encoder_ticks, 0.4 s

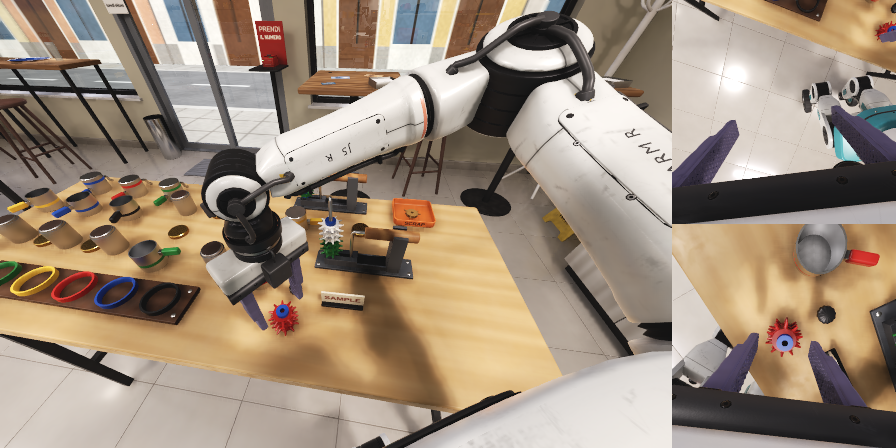R joints 111 11 -108 104 -72 72 59, 374 6 921, 0 0 -100, 47 -88 0, 69. L joints 21 141 12 102 -32 107 -163, 255 360 1240, 0 0 -100, 0 -100 0, 128. Torso joints 334. Base. Head -19 42. Camera 149 -27 1309, 70 -24 -67, -32 -95 0
3314,2170,817,3227,1230,2872,2716,69,2282,3651,2180,3211,1682,3270,198,128,334,0,0,2048,1834,2531

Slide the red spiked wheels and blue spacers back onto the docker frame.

3276,2152,767,3226,1183,2817,2732,69,2282,3651,2180,3209,1682,3271,198,128,333,0,0,2048,1835,2530
